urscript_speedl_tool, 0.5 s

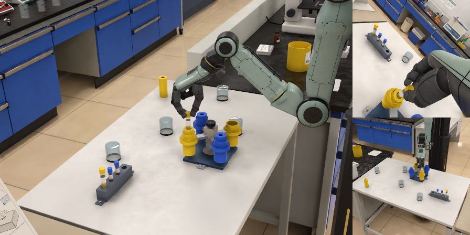R 17 735 1452, 0 100 0, -99 0 15, 9, tips 19 43 149, 31 70 150, 8 71 150, -13 51 67. Base. Camera 1755, -1 46 89, 100 3 0

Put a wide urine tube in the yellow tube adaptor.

speedl(in_tool([0.000, -0.003, 0.073, 0.00, 0.00, 0.00]), a=5)
rq_move(255)
set_thumb([0.000, 0.000, 0.000])
set_index([0.000, 0.000, 0.000])
set_middle([0.000, 0.000, 0.000])
set_ring([0.000, 0.000, 0.000])
set_base([0.000, 0.000, 0.000])
